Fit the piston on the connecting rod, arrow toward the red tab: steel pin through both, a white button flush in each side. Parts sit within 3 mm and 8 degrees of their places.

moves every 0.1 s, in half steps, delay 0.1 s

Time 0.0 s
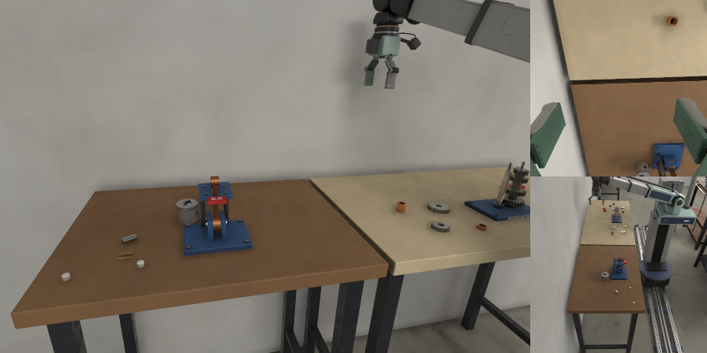C520 R583518485500600500523500403096e593468464

hold
R491502498
R478508493
R453516482
R424526472
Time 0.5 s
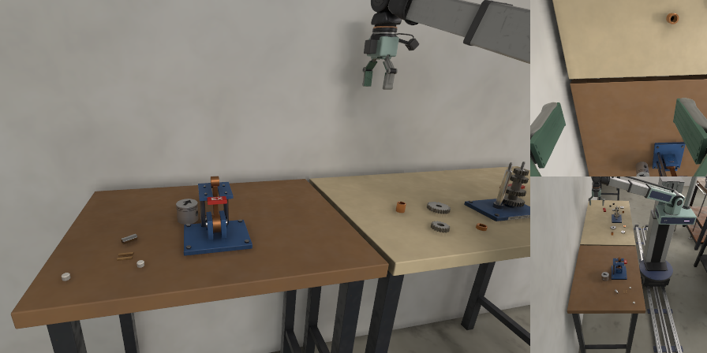C520 R580519485500600500523500403096e591469463

R398536463500502500500
R380542457500504500500
R373544454500504500500
R371544453500504500500
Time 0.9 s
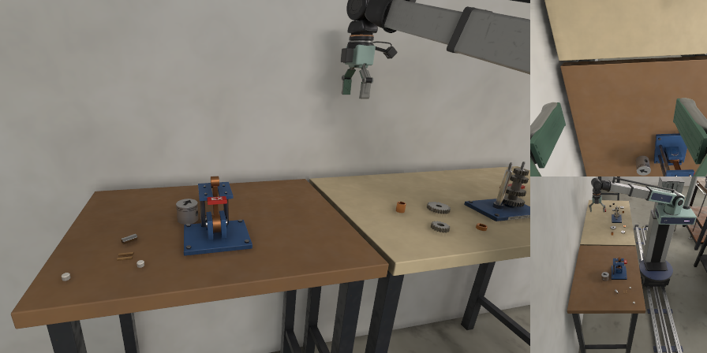C520 R561525478500600500522500402096e577474458

R373544452
R373542452500504502500
R373542452500504502500
R371544453
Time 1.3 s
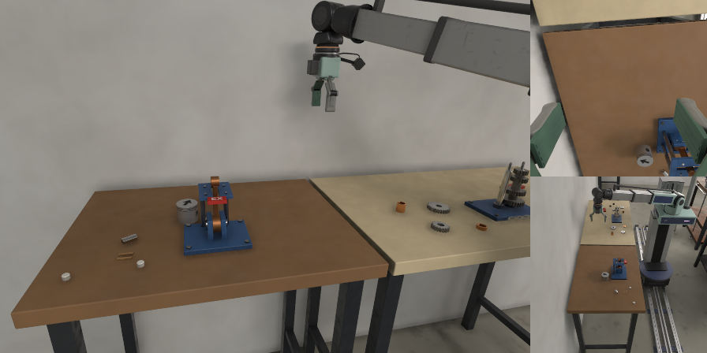C520 R538533469500600500519500402096e556481451

R371544455498504500500
R373544454
R375544452500504502500
R372544450500504502500
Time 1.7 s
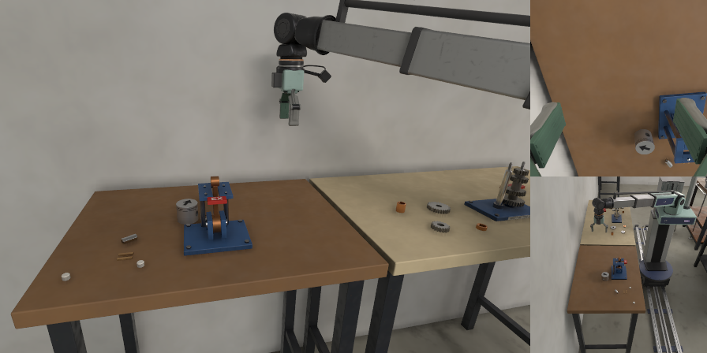C520 R514541461501600500517500401096e534488445

R372546450
R375544452500504500500
R377546451500504500500
R376548450500504500500
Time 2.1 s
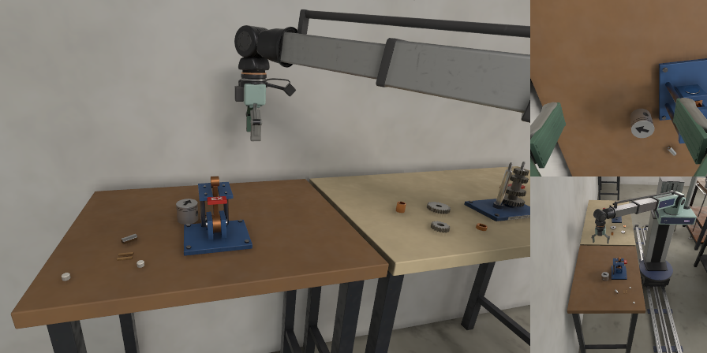C520 R491550452501600500515500401096e513495437

R374550450500504502500
R376552450500506502500
R382556446498508502500
R386562445498508500500
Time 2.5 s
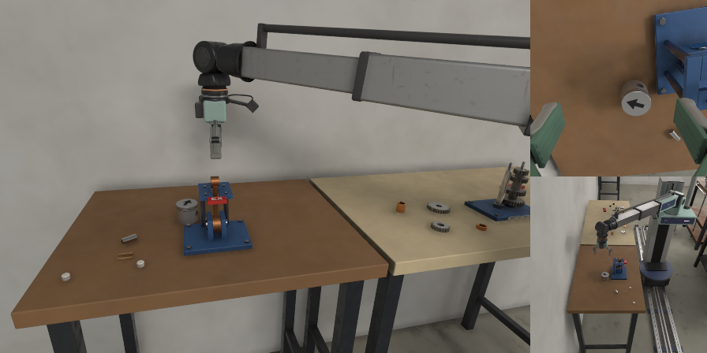C520 R465560441500600500511500401096e486505428

R409570450500508500500
R440576460500508500500
R473570471500506502500
R493552485
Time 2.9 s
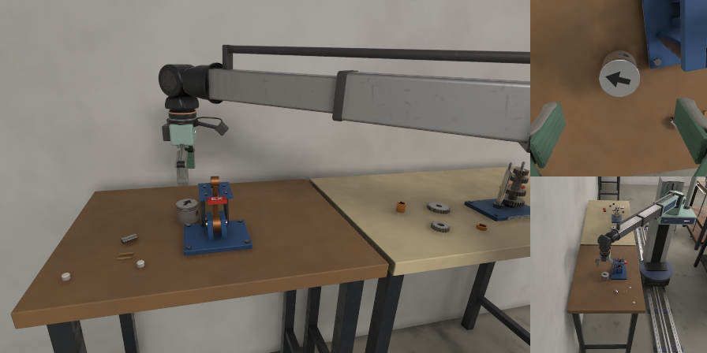C520 R452574433501600500506500400096e474517421

R501530494
R502514500
hold
hold
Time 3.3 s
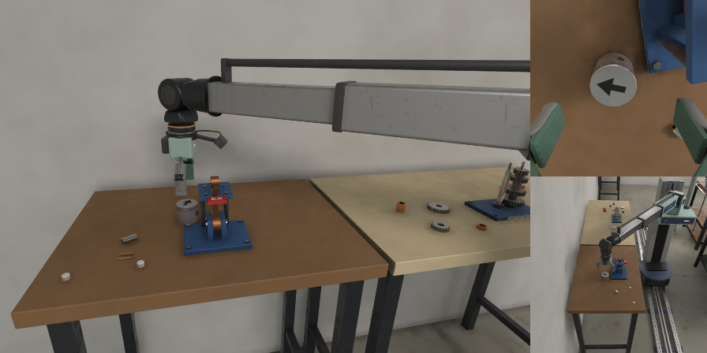C520 R452578433500600500505500400096e474520420

hold
R498512502500502500500
R499526506
R498546509
R498556509
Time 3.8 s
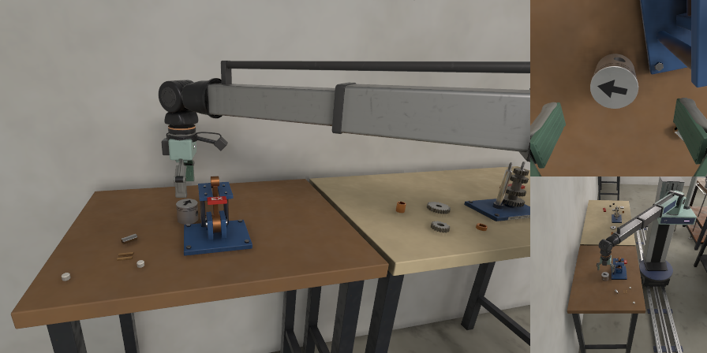C520 R452580433500600500505500400096e474522421

R499556504
R500548502500500500475
R500534500
R500522500
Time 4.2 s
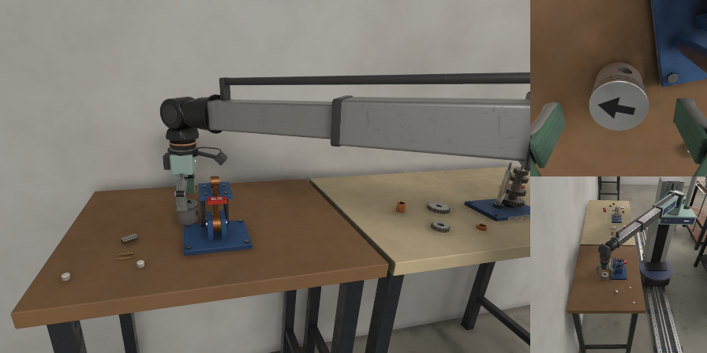C520 R452589434500600500505500400096e474531422

R500510500
hold
hold
R500500500500500500460
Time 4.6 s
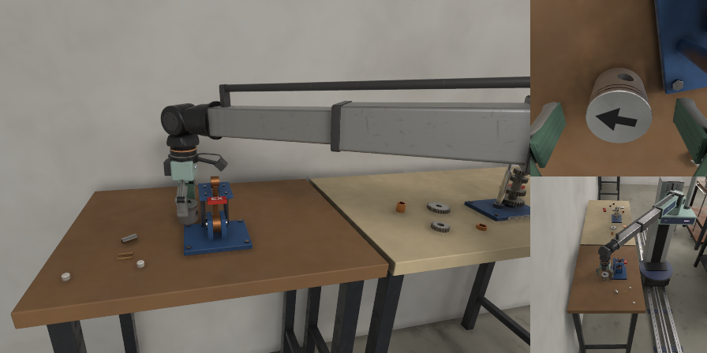C520 R452592434500600500505500400091e474534422

R500500500500500500460
R500500500500500500460
R500500500500500500490
R500500500500500500490
R500500500500500500490
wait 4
R500486500
